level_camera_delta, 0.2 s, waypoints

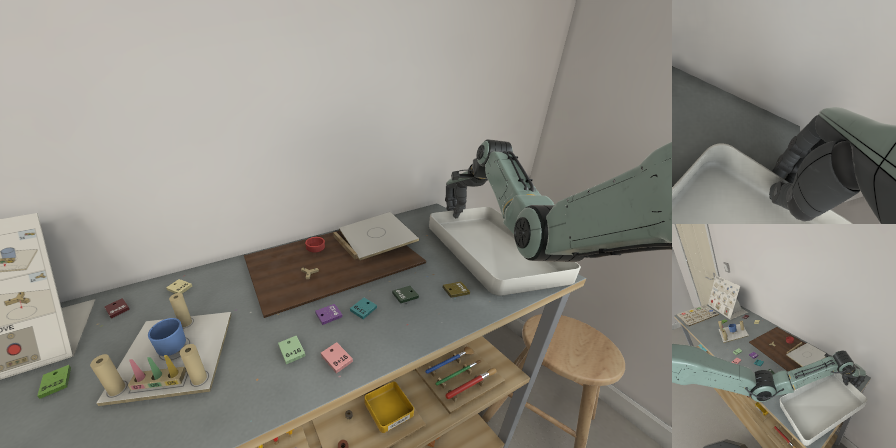R 384 458 929, 0 100 0, -12 0 99, 0, tips 20 44 148, 27 62 149, 5 63 149, -16 64 145. Base. Camera 500, -2 46 89, 100 5 0

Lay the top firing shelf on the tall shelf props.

R506500502500503500500t501507498i500497499m500498499r500498499
